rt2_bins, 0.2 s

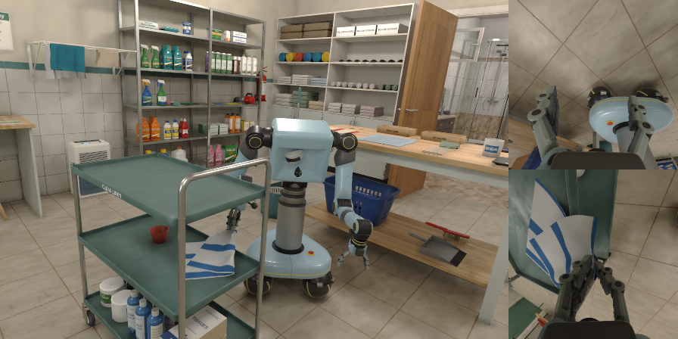R 381 -331 545, 37 -21 -90, -72 56 -42, 3. L 450 241 420, -23 0 -97, 0 -100 0, 104. Camera 1790 -269 1233, -96 2 -27, 0 100 6

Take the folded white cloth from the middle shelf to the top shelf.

0 129 124 128 121 116 134 255 128 128 128 128 128 128 0
